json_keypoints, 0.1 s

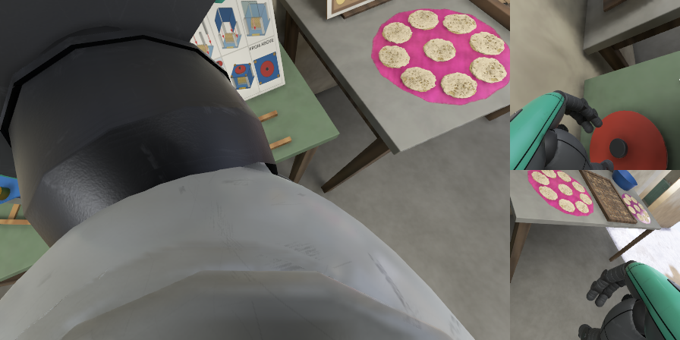R 369 -369 285, 0 1 -100, 87 50 1, 31, tips 15 24 124, 23 70 125, 7 70 125, -10 40 66, -22 39 59. L 310 728 99, -9 -3 -100, -96 -27 10, 44, tips 15 -17 124, 23 -76 126, 6 -77 126, -10 -40 66, -21 -39 59. Base. Head 57 69. Camera 73 47 502, 9 30 -95, 84 -54 -9
{"right": {"points": [368.6, -370.9, 404.7, 346.6, -381.9, 284.6, 390.6, -356.8, 284.9], "thumb": [15.1, 24.3, 124.4], "index": [23.5, 70.0, 125.1], "middle": [6.5, 69.9, 125.3], "ring": [-9.9, 39.9, 66.0], "little": [-21.8, 38.8, 59.1]}, "left": {"points": [321.5, 731.8, 218.0, 279.7, 719.7, 101.7, 340.7, 736.7, 95.4], "thumb": [15.2, -17.5, 124.5], "index": [23.3, -75.7, 125.6], "middle": [6.1, -76.5, 125.8], "ring": [-9.5, -40.4, 65.7], "little": [-21.5, -39.3, 59.5]}, "base": [0.0, 0.0, 0.000], "head": [1.000, 1.200]}

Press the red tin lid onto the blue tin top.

{"right": {"points": [369.0, -370.7, 404.5, 346.8, -381.7, 284.4, 390.9, -356.6, 284.7], "thumb": [15.2, 24.2, 124.4], "ring": [-9.9, 39.9, 66.1], "little": [-21.3, 38.9, 58.6]}, "left": {"points": [321.8, 731.8, 194.7, 280.0, 719.5, 78.5, 341.1, 736.6, 72.2], "thumb": [15.3, -17.3, 124.5], "ring": [-9.5, -40.5, 65.7], "little": [-21.3, -39.4, 59.2]}, "base": [0.2, 0.0, 0.000], "head": [0.999, 1.199]}
